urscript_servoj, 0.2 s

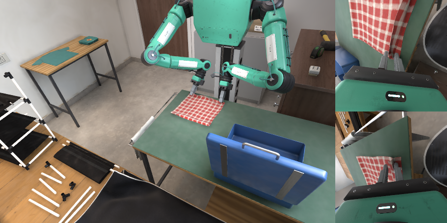R joints 63 12 -139 127 -161 104 51, 290 -113 774, 56 -18 -81, -82 0 -57, 19. L joints 54 23 -130 129 1 -100 36, 288 94 775, 58 1 -82, -82 1 -58, 18. Torso joints 708. Base. Camera 1303 418 1610, -61 -46 -65, -52 85 -11
servoj([1.1067, 0.2013, -2.4179, 2.2094, -2.8149, 1.8230, 0.8953]) # right
rq_move(212) # right
servoj([0.9431, 0.3965, -2.2614, 2.2461, 0.0161, -1.7455, 0.6240]) # left
rq_move(213) # left
set_torso([0.708])
set_base([0.000, 0.000, 0.0000])

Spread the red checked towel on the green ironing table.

servoj([1.1070, 0.2001, -2.4150, 2.2153, -2.8113, 1.8288, 0.8956]) # right
rq_move(203) # right
servoj([0.9459, 0.3987, -2.2579, 2.2530, 0.0217, -1.7479, 0.6212]) # left
rq_move(201) # left
set_base([0.000, 0.000, 0.0004])
